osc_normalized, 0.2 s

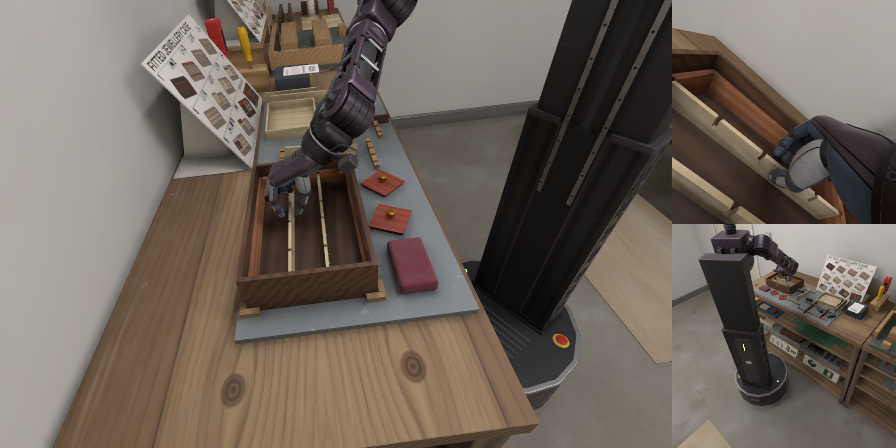R 578 -195 923, 13 -3 -99, 85 -51 13, 16, tips 12 25 105, 20 53 105, 6 54 106, -8 34 55, -18 32 49. Base. Camera 768 254 1319, -39 -62 -68, -80 59 -7

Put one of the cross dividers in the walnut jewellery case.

[-0.003, 0.000, 0.201, 0.000, 0.000, 0.000, 0.60, 0.000, 0.000, 0.000, 0.000, 0.000, 0.000, 0.000, 0.000, 0.000, 0.000, 0.000, 0.007, -0.001, -0.001, 0.006, 0.000, 0.000, 0.000]
